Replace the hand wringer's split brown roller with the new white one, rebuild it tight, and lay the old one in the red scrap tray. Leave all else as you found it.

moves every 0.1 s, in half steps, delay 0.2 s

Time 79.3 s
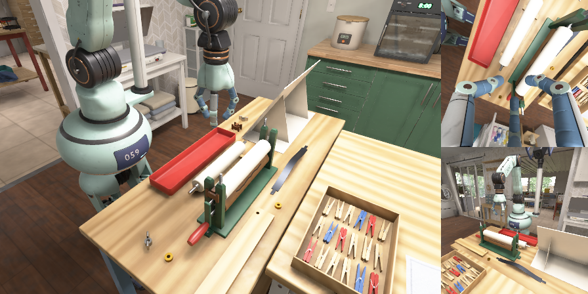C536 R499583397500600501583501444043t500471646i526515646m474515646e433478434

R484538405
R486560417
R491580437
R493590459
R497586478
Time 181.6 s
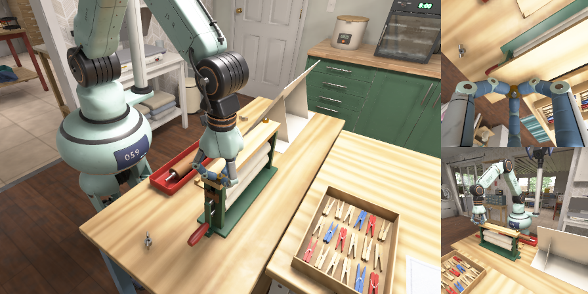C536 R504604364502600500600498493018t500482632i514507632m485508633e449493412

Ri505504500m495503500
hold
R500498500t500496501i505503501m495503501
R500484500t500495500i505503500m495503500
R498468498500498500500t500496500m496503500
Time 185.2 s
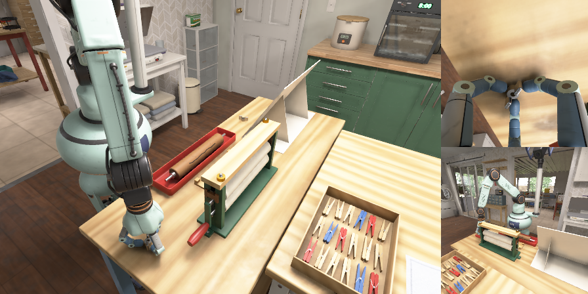C536 R457652352500600500598500521027t500479632i519511632m481511632e442510385

Rt500503500i496498500m504498500
Rt500504500i496497500m504498500
Rt500504500i496497500m504498500
Rt500499500i496497500m504497500
Rt500501499i498499499m502499499
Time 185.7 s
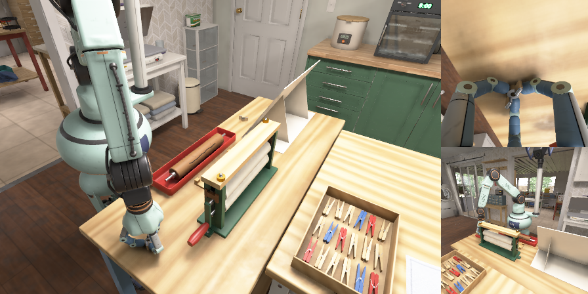C536 R457652352500600500598500521017t500482633i513508633m486508633e442510385

Rt500504497i495497496m505497496
Rt500508495i492495493m508495493
Rt500508495i492495493m508494493
R500496500t500507496
R500482500i493495495m507495495
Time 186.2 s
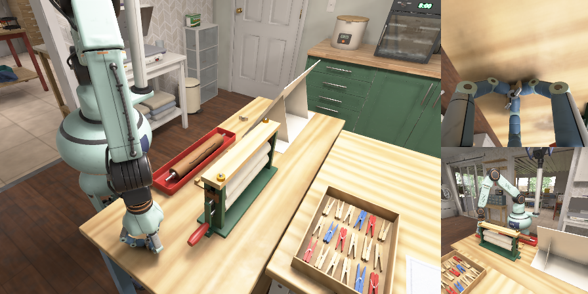C536 R457652352500600500598500521014t500483632i512507631m488507631e442510385

R500462500
R507434503
R515414505
R528406506
R539404508502502502500
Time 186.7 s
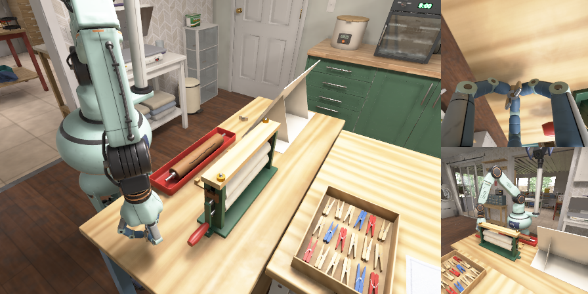C536 R459638352500600500598500522014t500483632i512507631m488507631e439501393

R548408512
R556414515
R565418517
R569422518500502500500
R574430519
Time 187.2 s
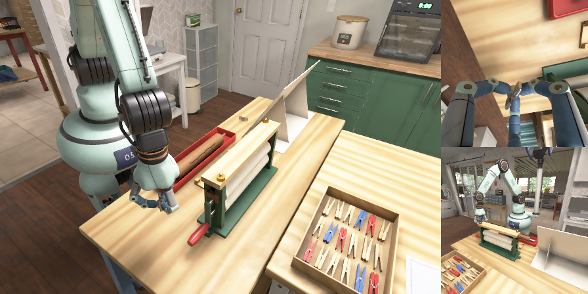C536 R473613356500600500598500521014t500483632i512507631m488507631e438490407

R580436520502502500500m507494495
R584442521
R584452521502502500500
R576472519
R563488517
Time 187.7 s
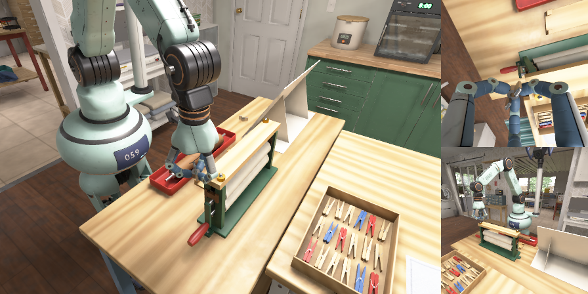C536 R494597362499600501598501519014t500483632i512507631m488507631e443488414

R541506510
R522516506
R507514503
hold
hold
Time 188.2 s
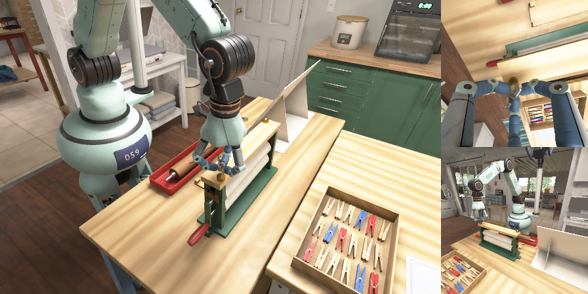C536 R505597364499600501598501518014t500483632i512507631m488507631e448491414

R500500500
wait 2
R500502500m506493495
R500508500498500502500
R500512498497500505500
R502512500
R500510500
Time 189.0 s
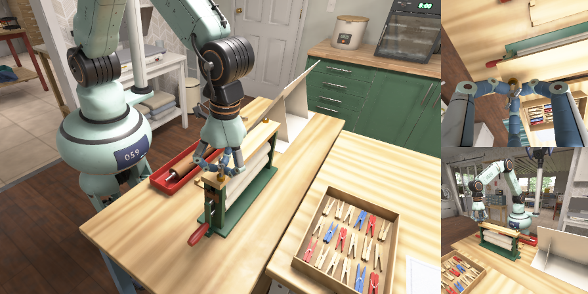C536 R504599364498600501598502519014t500483632i511507631m488507631e449492413

R498510500
R500508500i494495496
R500504500
R500500500
hold
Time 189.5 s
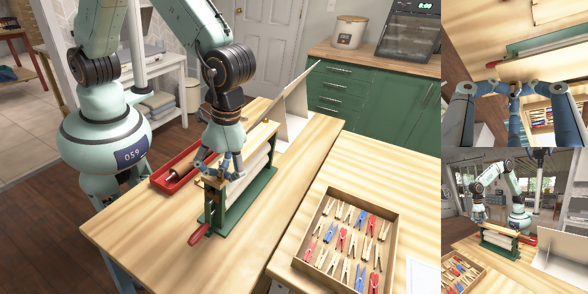C536 R504601364497600500598503518014t500483632i511507631m488507631e450493413

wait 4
R500500500500506500500
R500500500500536502500
R500500498500566502500
R500500498500580500500
R500500498500582500500
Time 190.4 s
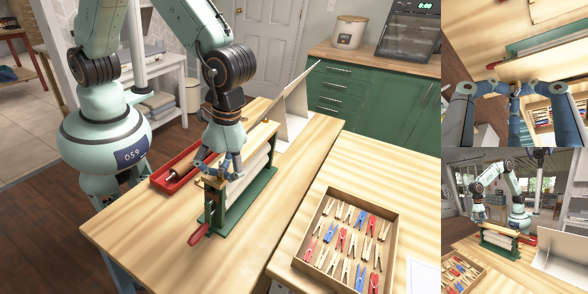C536 R504601364497600501600503500014t500483632i512506631m488507631e450493412

R500500498500584500500
R500500498500582500500
R500500500500582500500
R500500500500584500500
R498500500500584500500t500508495
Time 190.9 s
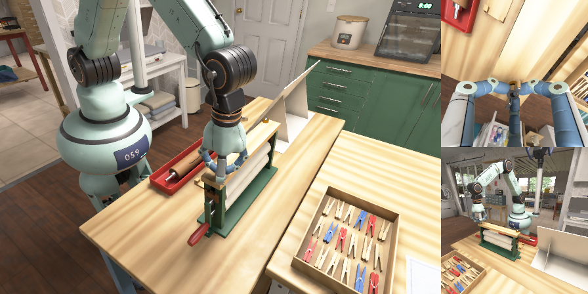C536 R504601364498600503571504430014t500483632i512506631m488507631e450494412

R498500500500576500500
R500498500500548500500
hold
hold
hold
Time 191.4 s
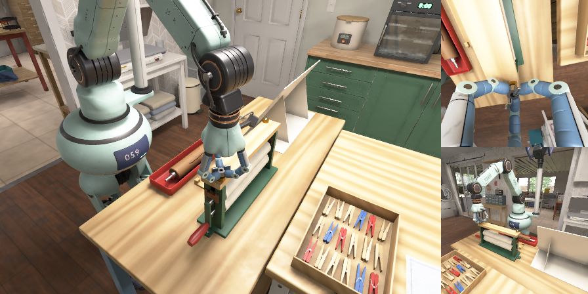C536 R504601364499600504518504402013t500483632i512506631m488507631e449493411

hold
Rt500504498i497498498m503496498
R500500500t500500499i499500500m501500500
R500502500498500500500t500498500i502501500m498501500
Rt500496500i504502500m496502500
R500500502t500490500i511506500m490505500
R498498502t500484504i521513509m477512509
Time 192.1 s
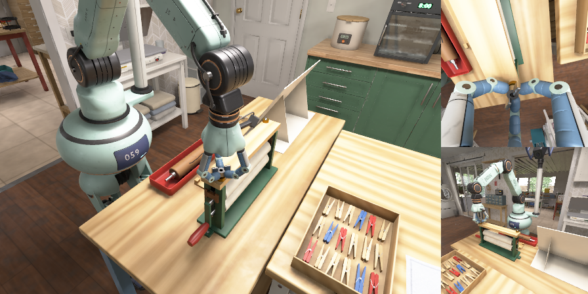C536 R504601363499600503518503402018t500480632i513507632m486509632e449493412

R500498500t500483512i522513514m478512514
R499498496498500498500t500485512i515509511m486508511
R501498494t500492508m495503505
R501496496i501501502
R501498496498500500500t500498502
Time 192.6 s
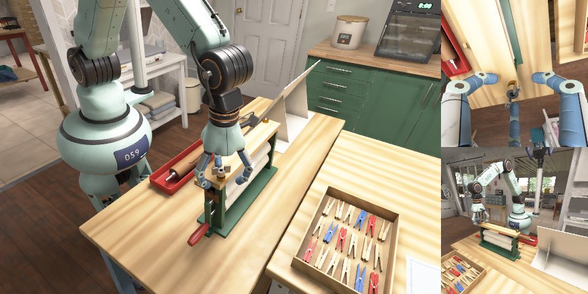C536 R504600363500600502518502402070t500458645i538521645m462522645e449493412

R501498494t500499500
R507498494
R515496493
R526494486
R529494475
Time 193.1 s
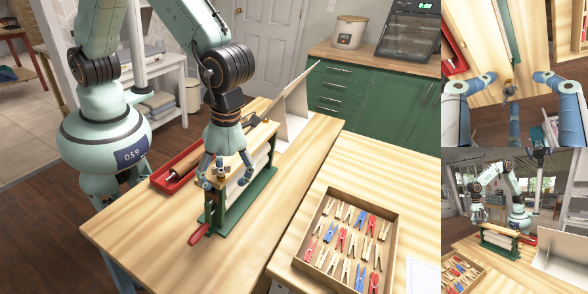C536 R506600361500600501518501402071t500457646i537522646m462522646e450494411

R522494460
R508492451
R488492452
R467492460
R455494483t500503500
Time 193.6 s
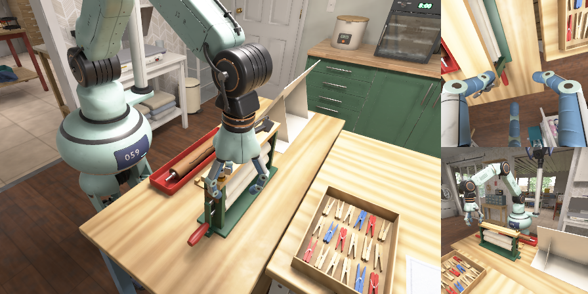C536 R510598351500600501518501402072t500455646i537522646m462522646e453499406

R450494507
R466496532
R487500546t500498500
R512502545t500496500
R532502534
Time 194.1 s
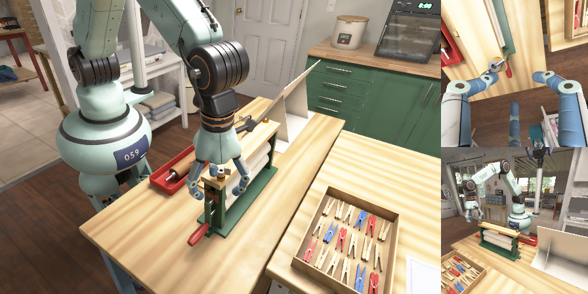C536 R501597354500600501518501402068t500460646i537522646m462522646e447494409

R543500511t500496500
R545500490
R532502469
R513502456
R488500455
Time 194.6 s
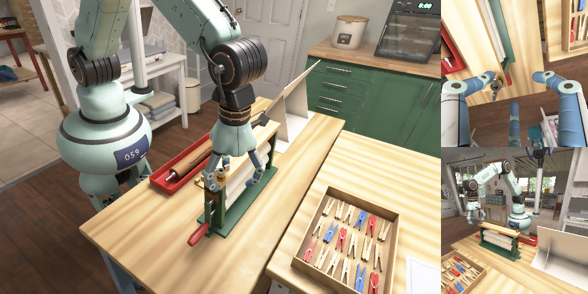C536 R511597355500600501519501402073t500453646i537522646m462522646e452497408

R468500466t500504499
R456500487t500505499
R451500509
R464500530
R483502545t500498501
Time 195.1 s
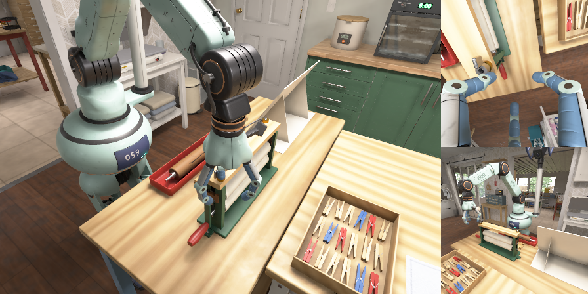C536 R503597349500600501518501402069t500459645i537522646m462522646e449497406

R510502545
R530500536t500496501
R542500516
R545500492t500497501
R535502470
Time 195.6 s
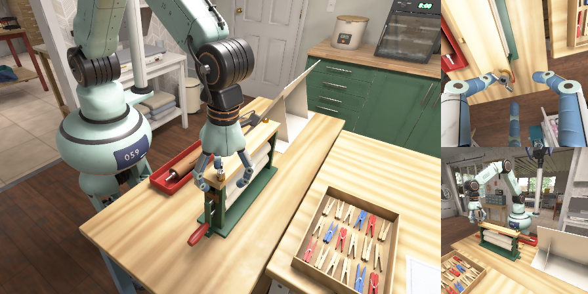C536 R506597358500600501519501402071t500456646i537522646m462522646e450494410

R515502456
R490502455t500502500
R470500464t500504499
R458500484t500505499
R450500507
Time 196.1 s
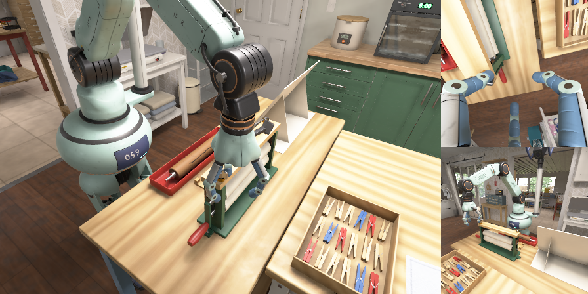C536 R509597349500600501518501402072t500454647i537522646m462522646e452499405

R462500531t500501500
R481500545
R508500545t500497500
R528500537
R541502518t500496501
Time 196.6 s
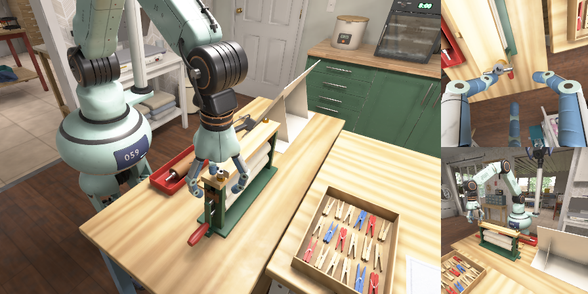C536 R502597356500600501518501402069t500460646i537522646m462522646e448493410

R546502494t500496501
R535502472
R517502457
R494500454t500502500
R474500463t500504499
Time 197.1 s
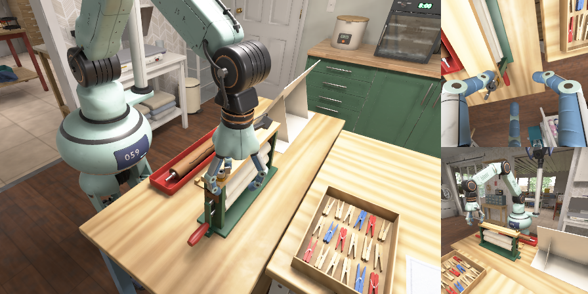C536 R511598353500600501519502402074t500452647i537522646m462522646e453499407

R457500483t500506499
R447502503
R459500527
R479500543
R506500546
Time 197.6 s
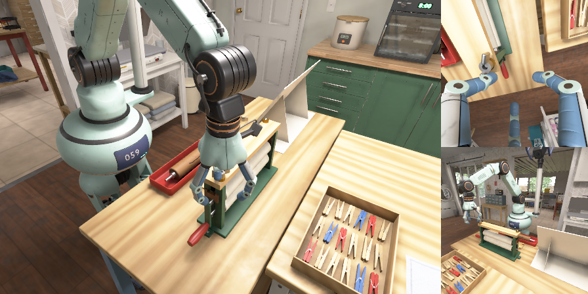C536 R502598351500600501518501402069t500460646i537522646m462522646e448496407

R527500539t500496501
R541502520
R547502498t500496500
R535502482t500498500
R523500475
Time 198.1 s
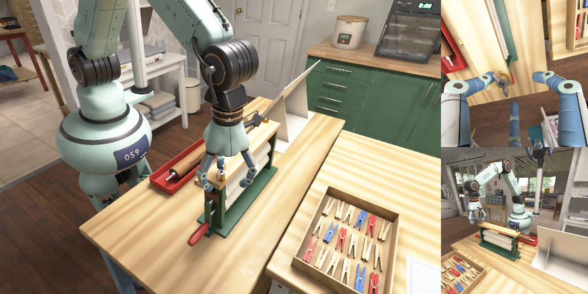C536 R508598358500600501519501402072t500454646i537522646m462522646e451496410

R513500477t500505500
R508500480t500509499
R507500484t500513499
R505500487t500516499
Rt500518499
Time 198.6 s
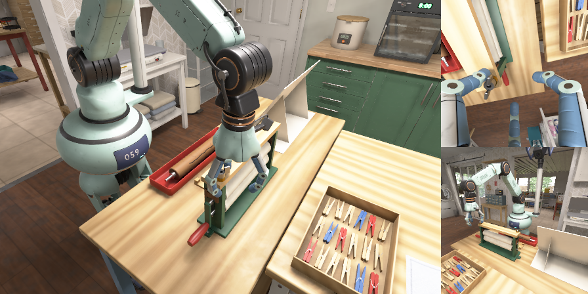C536 R511598355499600502519502402078t500445646i537522646m462522646e453499407

Rt500520498
Rt500522498
Rt500524497
R504500489498502498500t500525496
Rt500525496
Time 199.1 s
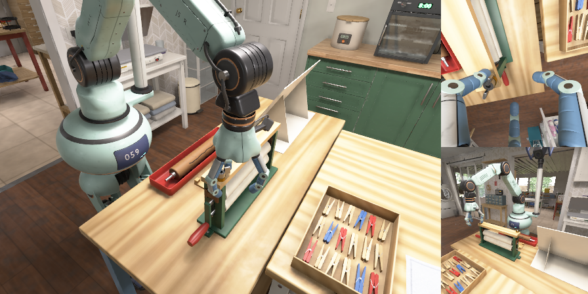C536 R511598355499600502519502402077t500448647i537522646m462522646e453499407

Rt500526495
R505500485t500526495
Rt500526494
R503500493t500527494
R499498506t500528494
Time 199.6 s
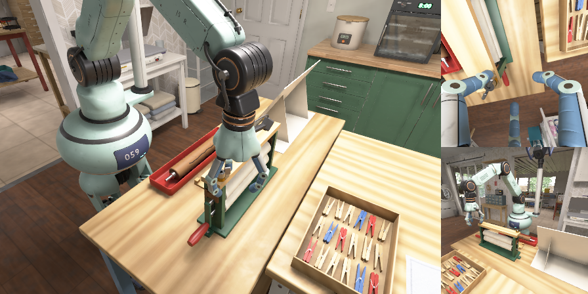C536 R511598355499600502519502402074t500451646i537522646m462522646e453499407

R500486508t500526494
R500468500t500520495i499500499m501500499
R501454496t500501499i490494486m511494487
R502452500500496500500t500496500
R505464525500482500500t500490501i492495490m509495490
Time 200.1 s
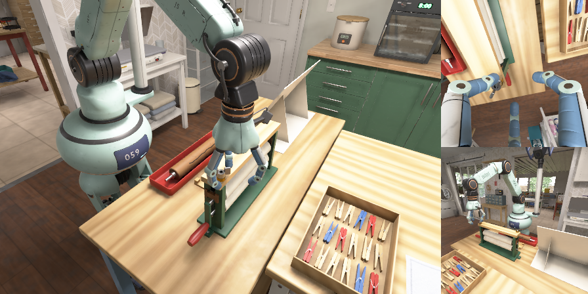C536 R510592358500600501519501402058t500467644i533520643m467519642e451495410

R511478559500466500500t500501497i500500503m500500502
R513490587500452500500t500514491i492495499m507496498
R514498601500444500500t500504494i498499498m501499498
R512504606500442500500t500502493i500500497
R515510607502442500500t500500494i502501499
